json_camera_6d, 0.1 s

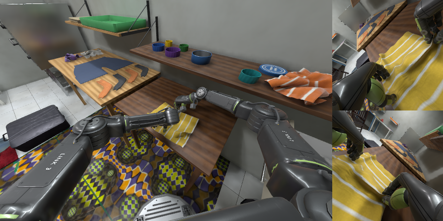R 83 -5 776, -14 64 75, -86 -45 22, 0, tips 15 36 125, 21 50 126, 5 52 126, -13 47 122, -27 49 109. L -33 106 688, 0 71 70, 65 53 -54, 52, tips 15 -13 124, 21 -80 125, 4 -80 125, -12 -80 121, -28 -83 109. Base. Head -10 45. Camera 1335, 0 -71 -71
{"right": {"position": [0.083, -0.005, 0.776], "rotation": [-0.481, 0.621, -0.619, -0.865, -0.452, 0.219], "gripper": 0.000, "thumb": [0.015, 0.036, 0.125], "index": [0.021, 0.050, 0.126], "middle": [0.005, 0.052, 0.126], "ring": [-0.013, 0.047, 0.122], "little": [-0.027, 0.049, 0.109]}, "left": {"position": [-0.033, 0.106, 0.688], "rotation": [0.758, -0.458, 0.464, 0.652, 0.529, -0.543], "gripper": 0.052, "thumb": [0.015, -0.013, 0.124], "index": [0.021, -0.080, 0.125], "middle": [0.004, -0.080, 0.125], "ring": [-0.012, -0.080, 0.121], "little": [-0.028, -0.083, 0.109]}, "base": [0.000, 0.000, 0.000], "head": [-0.176, 0.785]}

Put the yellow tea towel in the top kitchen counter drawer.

{"right": {"position": [0.083, -0.005, 0.776], "rotation": [-0.480, 0.621, -0.619, -0.865, -0.451, 0.219], "gripper": 0.000, "thumb": [0.019, 0.071, 0.108], "index": [0.019, 0.030, 0.116], "middle": [0.005, 0.042, 0.121], "ring": [-0.013, 0.048, 0.122], "little": [-0.027, 0.049, 0.109]}, "left": {"position": [-0.032, 0.109, 0.691], "rotation": [0.758, -0.458, 0.464, 0.652, 0.529, -0.543], "gripper": 0.052, "thumb": [0.015, -0.014, 0.125], "index": [0.021, -0.081, 0.125], "middle": [0.004, -0.080, 0.125], "ring": [-0.012, -0.081, 0.121], "little": [-0.028, -0.083, 0.109]}, "base": [0.000, 0.000, 0.000], "head": [-0.176, 0.785]}
